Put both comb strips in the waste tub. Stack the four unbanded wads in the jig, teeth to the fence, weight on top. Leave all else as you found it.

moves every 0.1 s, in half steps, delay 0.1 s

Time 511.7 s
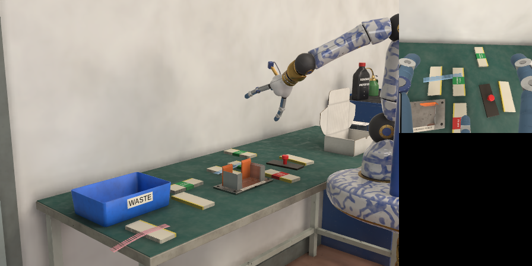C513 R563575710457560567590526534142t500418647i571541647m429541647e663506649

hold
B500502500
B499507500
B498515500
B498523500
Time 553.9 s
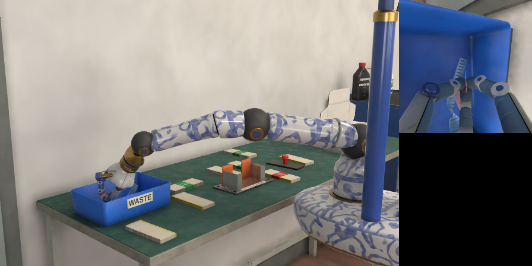C513 R423636612447577536488451586002t500491645i508504644m493505645e536574590

Rt500493500i507504501m492505501
Rt500499500m498501500
Rt500502500
hold
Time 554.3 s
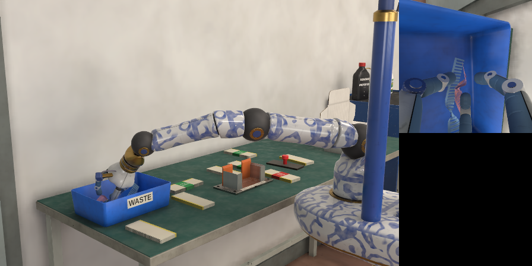C513 R423636612447577536488451586033t500475646i521512646m479512647e536574590

Rt500501500i499500500
hold
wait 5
R502496500
R502486502
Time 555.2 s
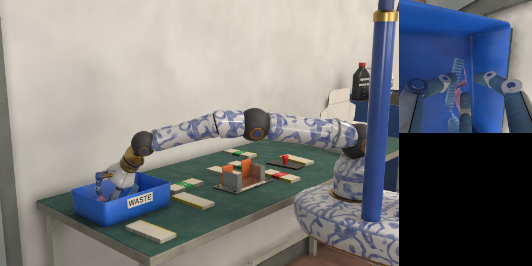C513 R423636612447577536488451586030t500477646i520512646m480512646e536574590

R502472500500498500500t500497500i503501500m497502500
R508456492504490494500t500491500i508504500m493505500
R517444483511480487500t500486500i513507500m488507500
R523446479517464477500t500483500i515509500m485509500
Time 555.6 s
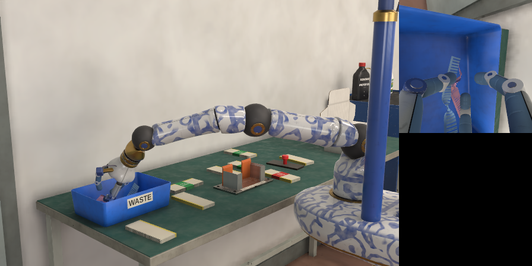C513 R423631612447577535484451585036t500474646i522513646m477513646e537570589

R525454477524450469500t500482500i516509500m484509500
R527462477528442465500t500482500i517510500m483509500
R527466477528440463500t500486500i513508500m487508500
R531470476524438465500
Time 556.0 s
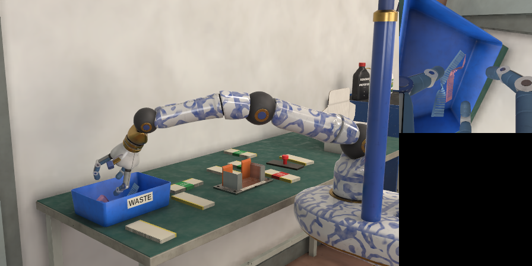C513 R429621607452582531447445565077t500452647i540523647m460523647e540561590

R538472472522436467500i504502500
R544478468522436467500m498501500
R544488468522436467500
R544498470518434469500
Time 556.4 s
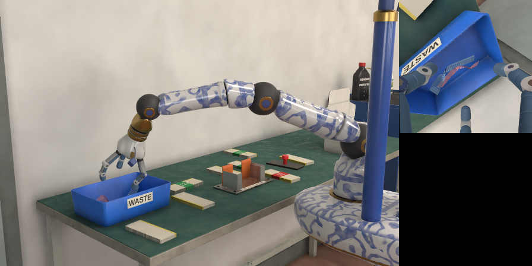C513 R437615600460588525413455521095t500444647i548528647m452528647e543555591

R544506470516432469500
R544514470516432471500
R542520472513430473500
R539522476511430473500
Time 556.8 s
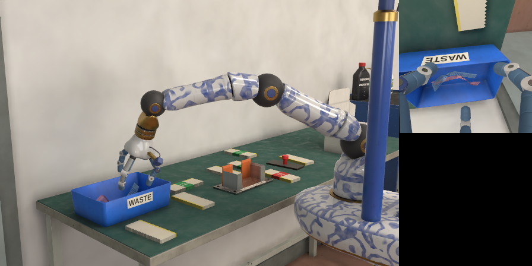C513 R446616593470593519408476470095t500444647i548528647m452528647e546549592

R535526478509430474500
R533530476507430476500
R533528478505430476500
R531526478503428478500
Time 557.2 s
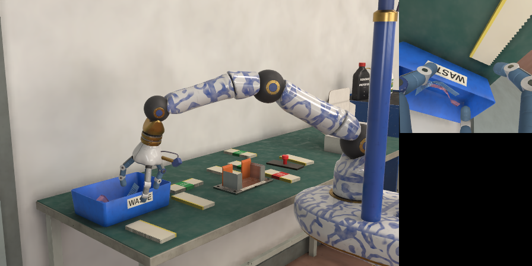C513 R455622588479597513434496425095t500444647i548528647m452528647e546547594

R527526481501428478500
R525524483499428480500
R523524483499428482500
R525526479497432484500
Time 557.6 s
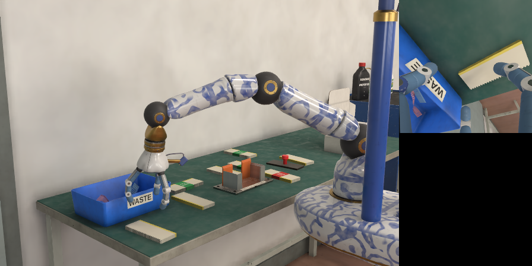C513 R461628583490599506482504402095t500444647i548528647m452528647e545549598

R527528479495438486500
R525524481497454490500
R519518485498472494500
R511510491498488498500
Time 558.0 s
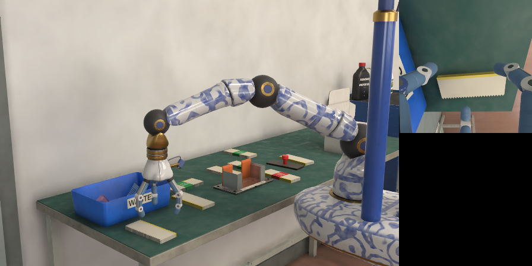C513 R467634579499600501527501404095t500444647i548528647m452528647e543551600

hold
hold
hold
R494506496
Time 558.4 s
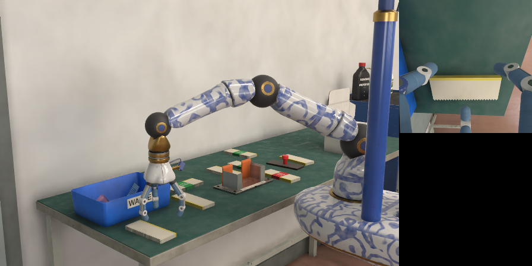C513 R468635577500600500532500405095t500444647i548528647m452528647e543551600

R491516489
R483528481500498500500
R479534479
R485532483
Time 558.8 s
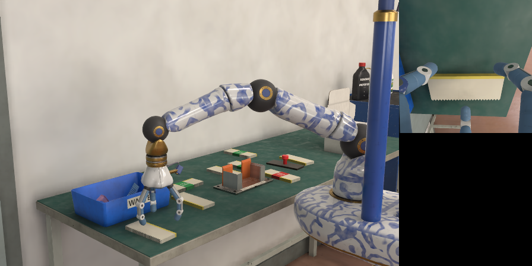C513 R466638575500600500532500405095t500444647i548528647m452528647e541556598

R492526492t500503500i498499500m502499500
R496522496t500509500i493496500m507496500
R498518498t500512500i490494500m510494500
R500510500t500510500i490494500m510494500
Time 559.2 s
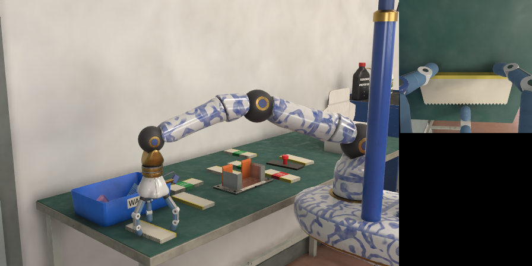C513 R464644573500600500533500405094t500446647i548527647m452528647e539562596

Rt500507500i489494500m499500500
Rt500498500
Ri489494500
Rt500505499i496498499m509495499
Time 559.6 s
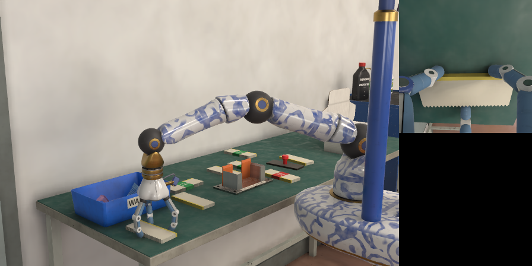C513 R464645573500600500532500405080t500455647i541524647m455526647e539562596

Rt500512498i489494498m515491498
Rt500517497i483491496m521489497
Rt500513497m519488497
Rt500514497i485494497m520487496
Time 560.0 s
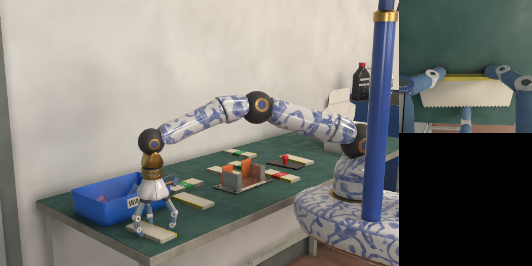C513 R463645573500600500532500405072t500458646i536518646m457526646e539563596

Ri488499498m520485497
Ri487500498
Ri487501498
R500500500
R500490500i487502498m519484496
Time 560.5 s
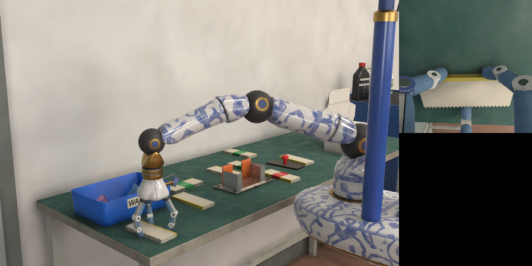C513 R463645573499600500533500405070t500460646i534517645m457527646e539562596

R502478502
R511472511500502498500
R525474525500506498500i489494497m523487496
R542476546500514500500
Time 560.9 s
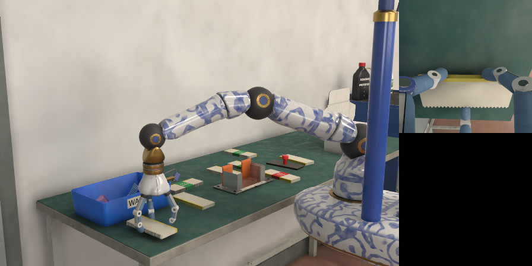C513 R465641574500600500532500405070t500461646i532518646m455526647e540560597

R557476563502522500500
R566476572502532498500i488498497m522486496
R570478576500540498500
R572476578500542498500i488500498m521485496
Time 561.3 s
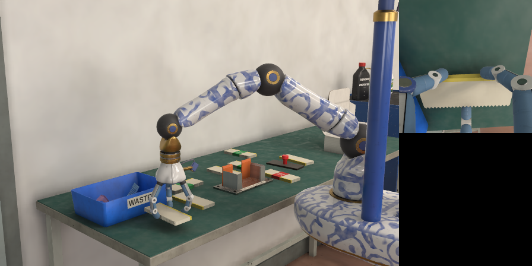C513 R477637588500600501513501401068t500462646i533514645m456527647e548543605

R572474576500542498500
R572472574502540498500
R572472576502538498500i488501498m521485496
R572470576500536498500
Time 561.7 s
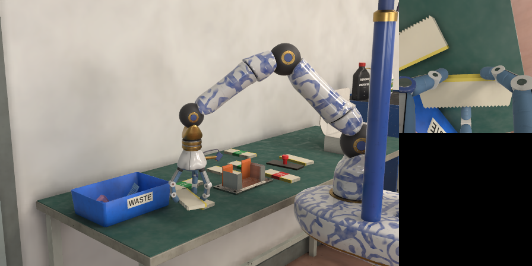C513 R493631604500600501482501402068t500462646i533515645m456527647e561529612

R570470574500536498500
R568470574500538498500
R566470576500538498500i487502497m521485496
R564474581502538498500
